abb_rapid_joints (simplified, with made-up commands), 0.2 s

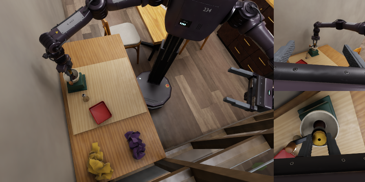R joints 70 63 -89 32 -73 9 -40, 438 -658 1015, 0 0 -100, -98 -18 0, 30. L joints 73 52 -46 84 -64 60 -122, 529 118 1463, -12 -99 -7, -99 12 7, 110. Torso joints 930. Base. Camera 818 -190 1852, -41 0 -91, -24 97 11
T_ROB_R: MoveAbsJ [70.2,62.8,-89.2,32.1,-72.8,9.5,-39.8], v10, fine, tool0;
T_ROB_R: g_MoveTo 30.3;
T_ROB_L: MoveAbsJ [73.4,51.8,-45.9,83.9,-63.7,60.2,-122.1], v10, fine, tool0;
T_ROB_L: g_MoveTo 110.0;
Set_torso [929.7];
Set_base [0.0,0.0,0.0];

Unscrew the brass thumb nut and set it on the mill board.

T_ROB_R: MoveAbsJ [72.7,62.8,-95.3,32.9,-71.4,13.0,-64.9], v150, fine, tool0;
T_ROB_R: g_MoveTo 1.3;
T_ROB_L: MoveAbsJ [73.4,51.9,-45.8,83.9,-63.7,60.2,-122.1], v10, fine, tool0;
Set_base [0.1,0.2,0.0];
